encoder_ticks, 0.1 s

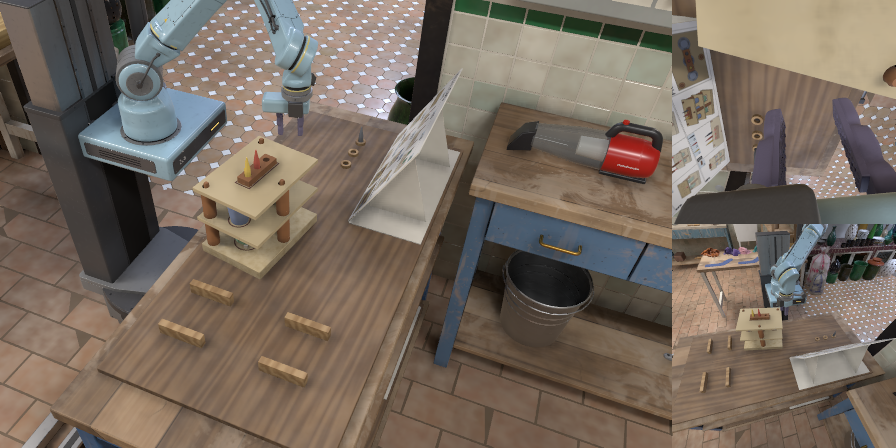R joints -33 40 -66 100 19 78 5, 548 -84 253, 2 -1 -100, -95 -30 -1, 34. Torso joints 513. Base. Camera 1020 -1167 1049, -23 70 -68, 93 35 4
1672,2507,1293,3189,2259,2936,2104,34,513,0,0,2048

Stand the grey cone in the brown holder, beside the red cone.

1614,2536,1295,3195,2297,2921,2151,34,514,0,0,2048
